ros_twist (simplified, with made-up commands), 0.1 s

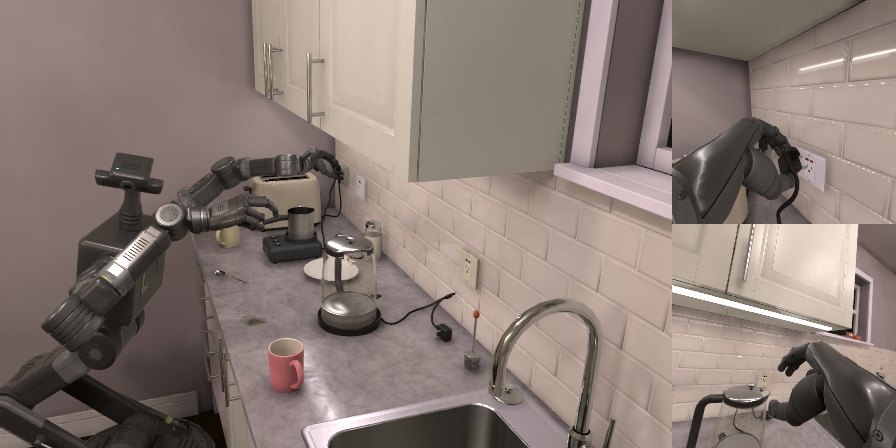R 527 -250 323, 74 46 -49, 64 -24 73, 44, tips 15 17 124, 24 76 125, 6 77 125, -10 41 65, -22 39 60. L 635 464 262, 71 37 -60, 1 -86 -52, 30, tips 13 -23 124, 23 -67 126, 7 -68 126, -10 -43 56, -22 -42 51. Base. Camera 806 -1613 800, -8 94 -33, 100 8 0

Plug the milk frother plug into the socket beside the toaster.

right_twist: {linear: {x: 0.000, y: 0.000, z: 0.000}, angular: {x: 0.00, y: 0.00, z: 0.00}}
right_gripper: {position: 0.044}
right_thumb: {thumb_x: 0.000, thumb_y: 0.000, thumb_z: 0.000}
right_index: {index_x: 0.000, index_y: 0.000, index_z: 0.000}
right_middle: {middle_x: 0.000, middle_y: 0.000, middle_z: 0.000}
right_ring: {ring_x: 0.000, ring_y: 0.000, ring_z: 0.000}
right_little: {little_x: 0.000, little_y: 0.000, little_z: 0.000}
left_twist: {linear: {x: 0.016, y: 0.037, z: -0.058}, angular: {x: -0.52, y: -0.30, z: 0.34}}
left_gripper: {position: 0.015}
left_thumb: {thumb_x: 0.000, thumb_y: 0.000, thumb_z: 0.000}
left_index: {index_x: 0.000, index_y: 0.000, index_z: 0.000}
left_middle: {middle_x: 0.000, middle_y: 0.000, middle_z: 0.000}
left_ring: {ring_x: 0.000, ring_y: 0.000, ring_z: 0.000}
left_little: {little_x: 0.000, little_y: 0.000, little_z: 0.000}
cmd_vel: {linear: {x: 0.000, y: 0.000}, angular: {z: 0.00}}
